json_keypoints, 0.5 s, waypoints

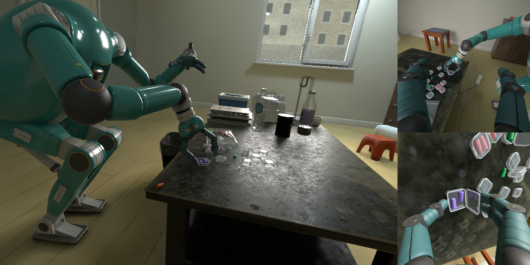R 599 -150 36, 44 11 -89, 86 22 46, 58, tips 0 -39 146, 12 37 147, -12 37 147. L 502 149 326, 4 -97 -24, -100 -5 4, 126, tips 0 75 145, 12 -74 147, -12 -74 147. Camera 577 -879 337, 0 96 -29, 100 2 7
{"right": {"points": [545.9, -163.1, 142.9, 565.5, -158.3, 18.2, 632.9, -140.8, 54.2], "thumb": [0.0, -38.7, 145.8], "index": [11.5, 36.8, 146.6], "middle": [-11.5, 36.8, 146.7]}, "left": {"points": [497.3, 265.1, 354.3, 428.9, 145.1, 328.7, 574.7, 152.3, 322.4], "thumb": [0.0, 75.2, 145.4], "index": [11.5, -74.1, 146.5], "middle": [-11.5, -74.1, 146.5]}}

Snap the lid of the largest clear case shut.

{"right": {"points": [527.7, -167.7, 136.3, 564.9, -158.7, 17.3, 620.9, -144.1, 56.4], "thumb": [0.0, -34.9, 145.5], "index": [11.5, 34.4, 147.3], "middle": [-11.5, 33.4, 146.4]}, "left": {"points": [497.3, 265.2, 354.3, 428.9, 145.2, 328.7, 574.7, 152.4, 322.4]}}
